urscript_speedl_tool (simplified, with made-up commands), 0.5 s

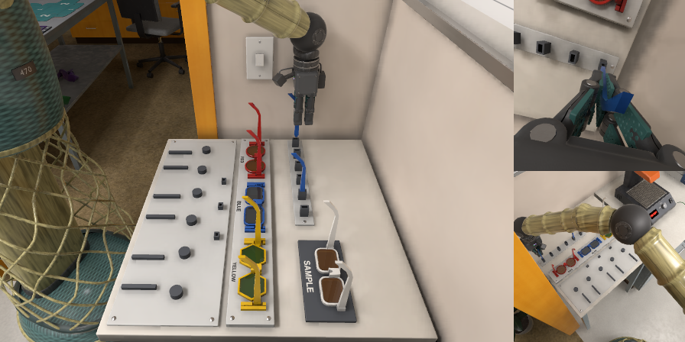R 126 496 830, 4 100 0, 0 0 100, 4. Base. Camera 592, 0 64 77, 100 0 0

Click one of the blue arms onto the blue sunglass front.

speedl(in_tool([0.057, -0.129, -0.098, 0.00, 0.00, 0.00]), a=5)
rq_move(255)
set_base([0.000, 0.000, 0.000])
